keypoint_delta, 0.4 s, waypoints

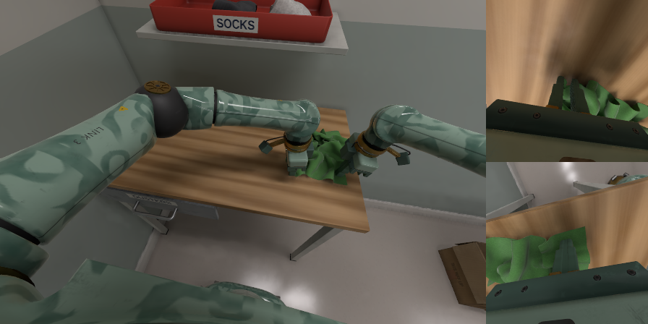R 302 486 309, -13 99 2, -19 0 -98, 0. L 153 487 320, 11 99 -1, 7 0 100, 13. Base. Head 11 54. Camera 1301, 0 81 58, 100 0 0

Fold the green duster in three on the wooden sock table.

R493502487501499499501499499 L475503488494501503503501503 B500500500
